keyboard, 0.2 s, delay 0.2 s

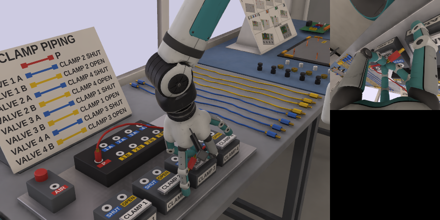R 69 477 719, 26 91 32, -77 0 64, 3, tips 0 -8 133, 89 -29 145, 5 8 133, -6 8 134, -89 -29 145. Base. Camera 558, 0 45 89, 100 1 0

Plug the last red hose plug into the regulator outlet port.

> a2 f3 s2 x3
